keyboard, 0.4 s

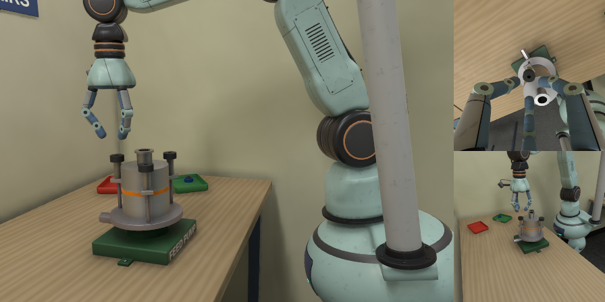R -236 111 736, 1 100 0, 97 -1 26, 36, tips 0 -26 147, 23 13 146, -23 13 147. Base. Camera 356, 0 20 98, 100 0 0

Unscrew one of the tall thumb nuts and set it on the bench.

> f14
